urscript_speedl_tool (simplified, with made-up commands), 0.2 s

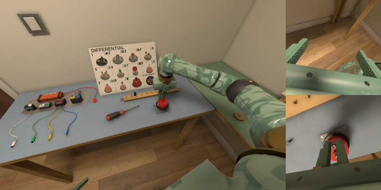R 109 444 433, -1 100 1, 99 1 14, 13. L -211 626 40, 45 52 73, 88 -9 -47, 110. Base. Camera 1324, 0 71 71, 100 0 0

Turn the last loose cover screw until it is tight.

right: speedl(in_tool([-0.003, -0.013, -0.001, 0.02, -0.03, -2.19]), a=5)
right: rq_move(225)
left: speedl(in_tool([0.000, 0.000, 0.000, 0.00, 0.00, 0.00]), a=5)
left: rq_move(0)
set_base([0.000, 0.000, 0.00])
